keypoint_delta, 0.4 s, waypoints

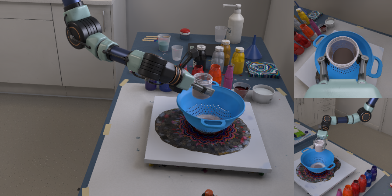R 201 573 1008, 79 50 35, 41 0 -91, 62. Base. Camera 795, 0 52 85, 100 -1 0

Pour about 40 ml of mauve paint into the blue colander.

R448500530503501492495501510 B500500500
